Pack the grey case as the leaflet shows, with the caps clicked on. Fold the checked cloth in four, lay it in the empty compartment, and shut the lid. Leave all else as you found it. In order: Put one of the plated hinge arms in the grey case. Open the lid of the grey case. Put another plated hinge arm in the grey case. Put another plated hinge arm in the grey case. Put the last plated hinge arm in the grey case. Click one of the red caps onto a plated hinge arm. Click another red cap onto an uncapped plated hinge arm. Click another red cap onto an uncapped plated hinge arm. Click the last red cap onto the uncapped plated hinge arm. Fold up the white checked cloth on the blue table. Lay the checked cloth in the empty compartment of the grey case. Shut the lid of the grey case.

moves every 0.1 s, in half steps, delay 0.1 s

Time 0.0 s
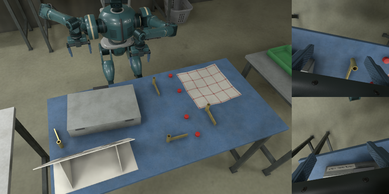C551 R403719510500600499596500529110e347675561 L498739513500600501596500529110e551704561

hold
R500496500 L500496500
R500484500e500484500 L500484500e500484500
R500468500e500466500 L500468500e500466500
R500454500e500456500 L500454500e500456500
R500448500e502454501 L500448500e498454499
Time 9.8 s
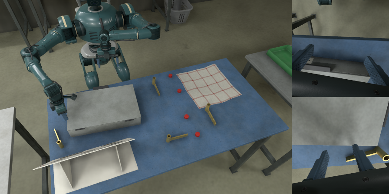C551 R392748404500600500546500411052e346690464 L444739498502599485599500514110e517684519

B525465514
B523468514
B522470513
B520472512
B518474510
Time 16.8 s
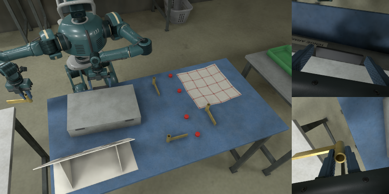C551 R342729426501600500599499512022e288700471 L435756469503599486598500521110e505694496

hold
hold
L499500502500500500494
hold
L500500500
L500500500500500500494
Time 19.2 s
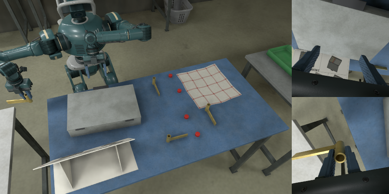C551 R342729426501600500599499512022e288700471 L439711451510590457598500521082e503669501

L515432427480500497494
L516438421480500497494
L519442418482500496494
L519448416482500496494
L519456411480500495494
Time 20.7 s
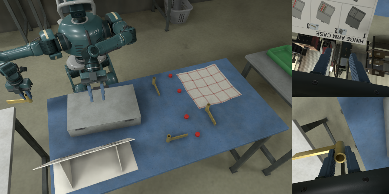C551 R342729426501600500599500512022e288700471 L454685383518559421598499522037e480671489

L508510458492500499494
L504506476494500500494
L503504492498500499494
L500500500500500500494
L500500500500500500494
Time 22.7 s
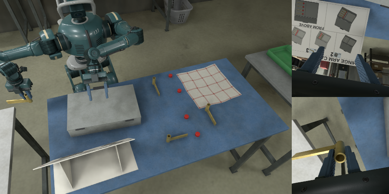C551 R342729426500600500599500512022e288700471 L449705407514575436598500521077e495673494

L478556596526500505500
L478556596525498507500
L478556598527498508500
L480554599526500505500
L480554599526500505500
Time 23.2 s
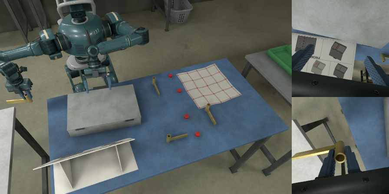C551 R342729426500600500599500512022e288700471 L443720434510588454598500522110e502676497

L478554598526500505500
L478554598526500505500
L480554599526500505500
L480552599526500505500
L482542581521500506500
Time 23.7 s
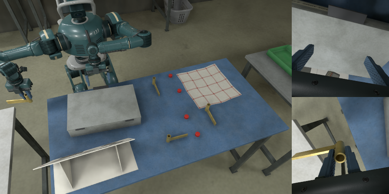C551 R342729426500600500599500512022e288700471 L437734461506597476598500522110e505683498

L486530557516500503500
L492518533510500501500
hold
hold
hold
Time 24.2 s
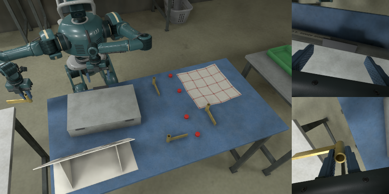C551 R342729426500600500599500512022e288700471 L434740471504599485598499522110e505685497

L501530496
L503558492
L503564491
L503558491
L501548492499502502500
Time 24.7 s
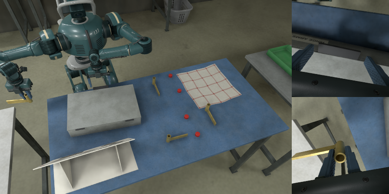C551 R342729426500600500599500512022e288700471 L435753470504599486598499522110e505693496

L502538494
L501522498500500500500
L500506500
hold
L500498500500500500460
L500500500500500500460
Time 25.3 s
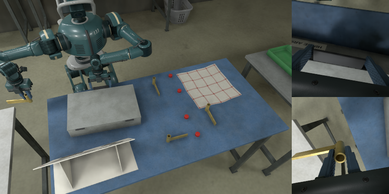C551 R342729426500600500599500512022e288700471 L435758469503599486598500521110e505696496

L500500500500500500460
L502500501500500500460
L504500501500500500490
L504500501500500500490
L504500501500500500490
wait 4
L503474499496500499500
L503450497491500497500
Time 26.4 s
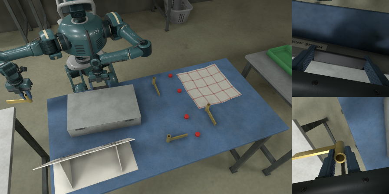C551 R342729426500600500599500512022e288700471 L435758469503599485598500521100e505695496

L505438493489500496500
L505434491487500493500
L507428486486502493500
L507422481486502493500
L507420475484502497500
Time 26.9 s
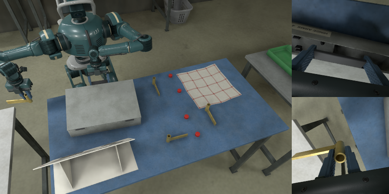C551 R342729426500600500599500512022e288700471 L436740466506597475598499522100e505683498

L508420471482502498500
L508434473484502497500
L505454480491502497500
L501472490
L501488496494502498500
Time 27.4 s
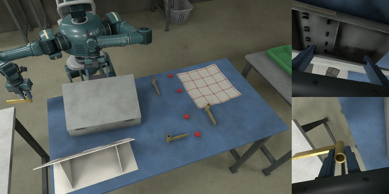C551 R342729425500600500599500512022e288700471 L437723460508594467598500522100e505676499

L500496500
hold
L500494500
L501482492492500499500
L505466480488500498500
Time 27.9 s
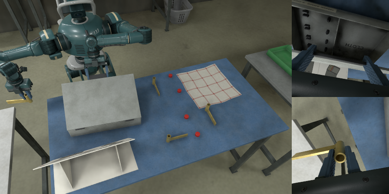C551 R342729425500600500599500512022e288700471 L437723459508594466598500522100e505675500

L506446464484500497500
L510432453478500496500
L511432445478500496500
L513436441481502493500
L514438437479504493500
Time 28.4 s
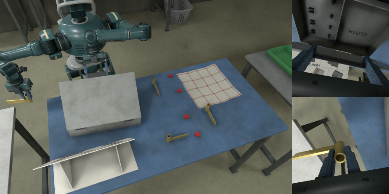C551 R342729426500600500599500512022e288700471 L440707448510589455597501523100e502669501

L514442437481504493500
L513446433482500498500
L514450431482500498500
L515454427480500497500
L516456425480500497500
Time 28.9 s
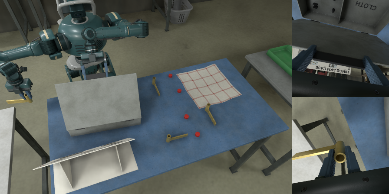C551 R342729426500600500599500512022e288700471 L444694429513581443598500521100e498665499

L517462423480500495500
L517466421480500495500
L516470419480500495500
L516476419480500495500
L518482419478500496500
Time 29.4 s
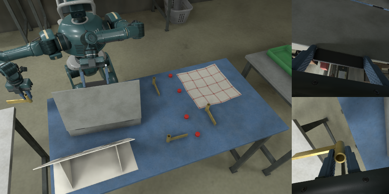C551 R342729425500600500599500512022e288700471 L448686407515572433598500521100e491666495

L519488418478500496500
L518492419479500494500
L515496427480500495500
L513500439482500496500
L511502446482500496500
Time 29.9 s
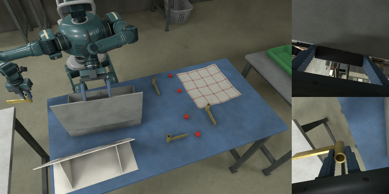C551 R342729426500600500599500512022e288700471 L453686387516563424598500521100e483670489

L511504451486500497500
L511502457488500498500
L507498475
L501494492494500498500
R499498502
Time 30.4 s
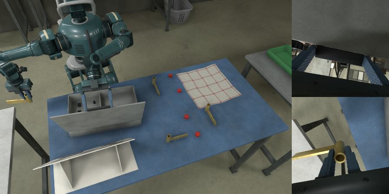C551 R342729425500600500599500512022e288700471 L455688376518557419598500521100e478673487

hold
L502494501496500499514
hold
L500494500
hold
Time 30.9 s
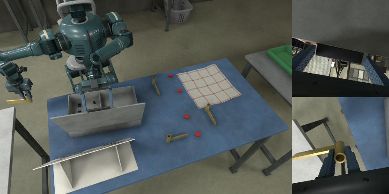C551 R342729426500600500599500512022e288700471 L455686376518555418598500521110e478673487

hold
hold
hold
R521502495 L497488520
R546504491500498500500 L494476540502500501460
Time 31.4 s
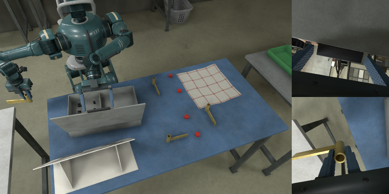C551 R343729425500600500599500512022e288699470 L455687377518555418598500521110e480672488

R573506486 L499470561504496501460
R592510480500498500500 L507476577506492502460
R601514479499496502500 L522500582512488502460
R603512479e562468422 L538524584518482504465
R603512479500498500500e569466427 L551542584521478507500
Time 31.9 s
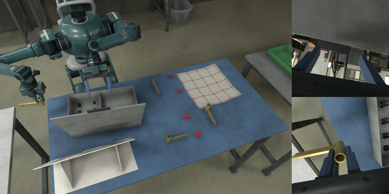C551 R366733421499600500599501515022e301692450 L457683396523560423596500528074e493666496

R601510479500498500500 L558554582520476509500
R602512477500496500500 L562560584522474510500
R602512477 L562560584522474510500
R602512477498498499500 L560558583522474510500
R602512477498498499500 L560558583521474512500e550528533
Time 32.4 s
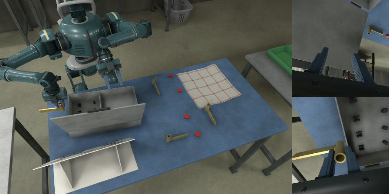C551 R394736415500600501598500517022e325686433 L473697419533574442587500549052e508669505

R602512477498496499500 L560560583521474514500e550530537
R602510477 L558560582521474514500
R602510477498498499500e599494478 L557556584520474516500
R600510476498496499500e601494485 L557558584520474516500
R579508481 L557558584517476517500
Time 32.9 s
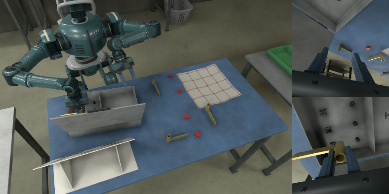C551 R423740409500600500598500520022e353685425 L489712442533587464572500569052e522677518

R553506487 L555556583515476516500
R526500492 L553554583515474516500
R508498496 L553554583515474518500
L554554581514476520500
L552554580512476519500
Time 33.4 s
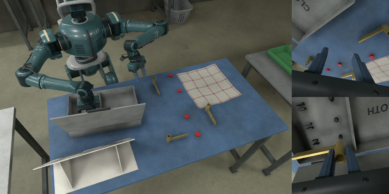C551 R433742406500600500598500521022e360686425 L504728465524596484554500584052e533686538

L552554580510474519500
L552552580510474519500
L551552578510476520500
L550550575508476520500
L542540562505480517500
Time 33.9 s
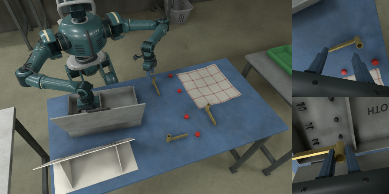C551 R433742406500600500598500521022e360686425 L519743488507600497532500595052e536695563

L529528544504488512500
L515514522502494505500
L504504506502498501500
hold
L500500500
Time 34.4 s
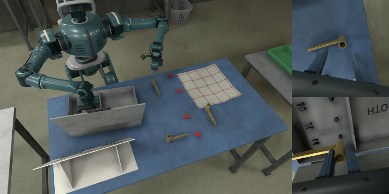C551 R433742406500600500598500521022e360686425 L524748496500600500524500597052e535696570

R500502500
R501524498
R501550496
R499556496
R501546498
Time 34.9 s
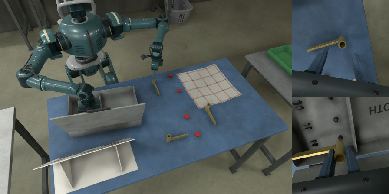C551 R433749406500600500598500521022e361690424 L524748496500600500524500597052e535696569

R501538498
R500532500
R500528500
R498530499
R498530499
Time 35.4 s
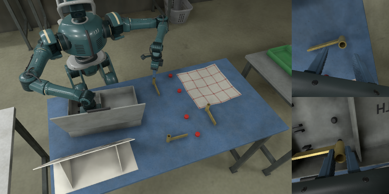C551 R433759405500600500598500521022e361695424 L524748496500600500524500597052e535696569

R500526500
R499516502
hold
hold
R500502500502500501515 L499510502500500500492
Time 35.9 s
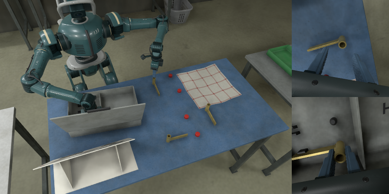C551 R433764405500600500598500521022e361696424 L524748496500600500524500597052e535696569

R500496500 L499524504
R500466500 L497538508
R500430500 L497548508
R500414500 L498548506
R500422500e499458504 L499542504e499502504
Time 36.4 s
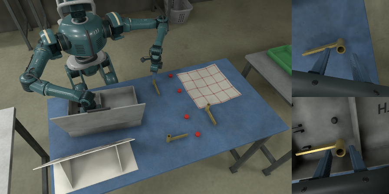C551 R433754406500600500598500521037e361691424 L523757497500600500524500597044e535699571

R500454500 L499540502
R500484500 L500536500
L500522500
hold
L500500500
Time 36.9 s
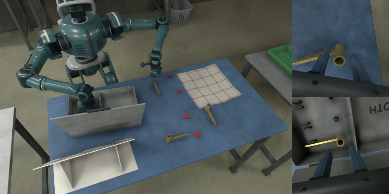C551 R433745406500600500598500521037e361687424 L523766497500600500524500597044e535700570

L500500500500500500460
L500500500500500500460
L500500500500500500460
L500500500500500500466
hold
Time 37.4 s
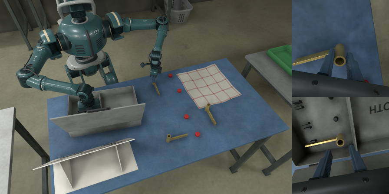C551 R433745406500600500598500521037e361687424 L523766497500600500524500597022e535700570

hold
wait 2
L500480500
L501456498
L499430496
L496416492498504499500
